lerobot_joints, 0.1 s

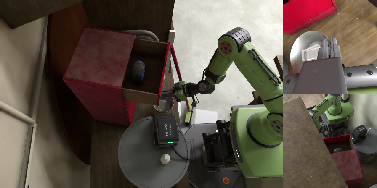R joints 58 68 7 125 -40 -46 -50, 407 -238 92, 76 -16 -63, -38 -90 -22, 7. Torso joints 365. Camera 522 189 1063, 1 -41 -91, -100 3 -2
{"j1.pos": 57.9, "j2.pos": 68.3, "j3.pos": 7.2, "j4.pos": 125.4, "j5.pos": -40.0, "j6.pos": -45.5, "j7.pos": -50.2, "grip.pos": 7, "t1.pos": 365.4}

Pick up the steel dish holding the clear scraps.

{"j1.pos": 58.0, "j2.pos": 69.5, "j3.pos": 7.4, "j4.pos": 124.6, "j5.pos": -40.1, "j6.pos": -45.7, "j7.pos": -50.7, "grip.pos": 0, "t1.pos": 381.4}
